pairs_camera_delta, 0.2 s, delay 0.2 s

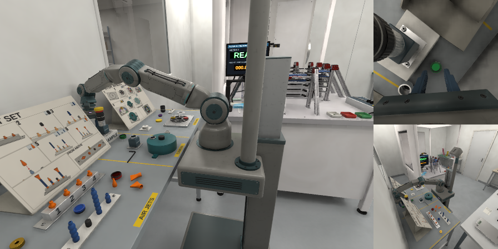R -515 40 1020, 8 99 15, -88 13 -45, 37. Base. Camera 420, -5 -93 -35

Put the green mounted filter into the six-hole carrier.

position x=+1 y=+11 z=-2 rotation rx=+0.1 ry=+0.0 rz=+0.1 | base forward=+0 left=+0 turn_left=+0.0
